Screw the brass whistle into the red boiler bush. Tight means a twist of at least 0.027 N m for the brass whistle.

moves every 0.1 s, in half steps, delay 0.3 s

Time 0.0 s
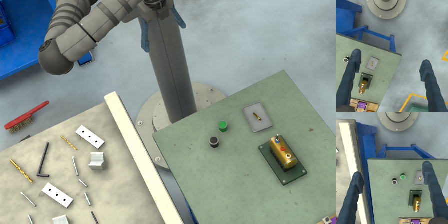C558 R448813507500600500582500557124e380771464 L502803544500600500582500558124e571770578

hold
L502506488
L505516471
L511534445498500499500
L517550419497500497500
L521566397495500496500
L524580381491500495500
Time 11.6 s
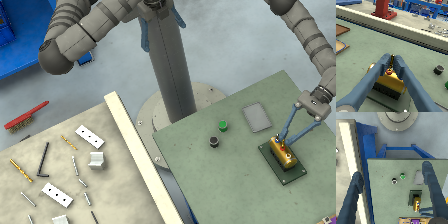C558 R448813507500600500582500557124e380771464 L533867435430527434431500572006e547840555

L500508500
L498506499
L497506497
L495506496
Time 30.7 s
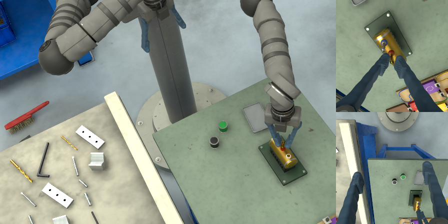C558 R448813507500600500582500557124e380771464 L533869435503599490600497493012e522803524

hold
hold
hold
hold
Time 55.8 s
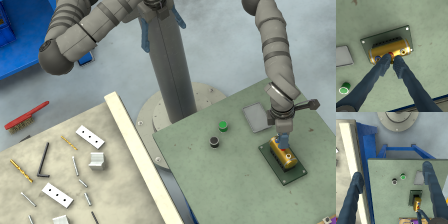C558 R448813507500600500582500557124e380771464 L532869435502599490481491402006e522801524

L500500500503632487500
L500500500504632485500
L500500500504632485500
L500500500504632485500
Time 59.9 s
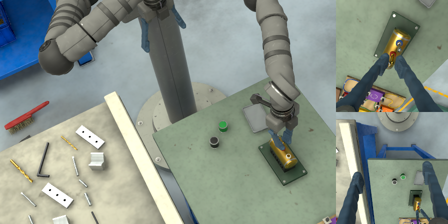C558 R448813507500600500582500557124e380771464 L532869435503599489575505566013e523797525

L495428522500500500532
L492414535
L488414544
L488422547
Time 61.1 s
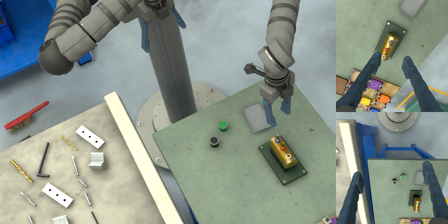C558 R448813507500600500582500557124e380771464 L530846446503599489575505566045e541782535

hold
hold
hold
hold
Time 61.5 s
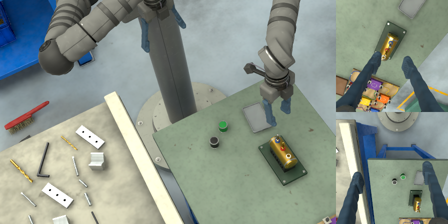C558 R448813507500600500582500557124e380771464 L530846446503599489575505566045e541782535

hold
hold
hold
hold
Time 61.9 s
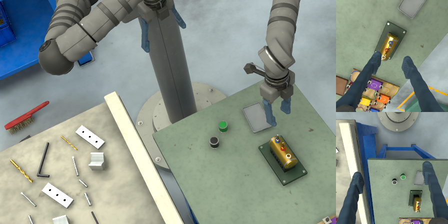C558 R448813507500600500582500557124e380771464 L530846446503599489575505566045e541782535

done
